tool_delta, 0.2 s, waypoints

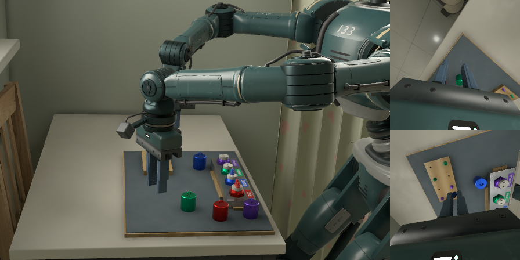R -36 515 1427, 0 100 0, 99 0 12, 10. L -53 507 1097, 0 100 0, -52 0 85, 31. Base. Camera 622, 2 33 94, 100 -5 0

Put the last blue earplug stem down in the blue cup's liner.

R459536498499500499498 L500500499500500499500 B499500500
